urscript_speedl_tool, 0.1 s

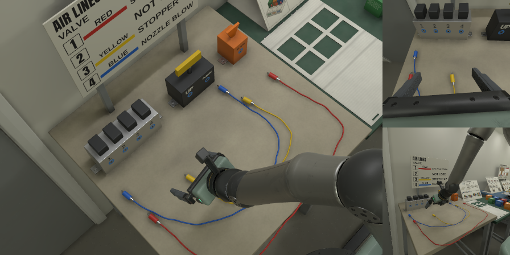R -73 1080 406, -57 70 43, 61 0 79, 110. Base. Camera 2026, -6 89 44, 100 7 0

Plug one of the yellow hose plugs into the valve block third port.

speedl(in_tool([-0.029, 0.012, 0.028, 0.03, 0.00, -0.02]), a=5)
rq_move(0)
set_base([0.000, 0.000, 0.00])
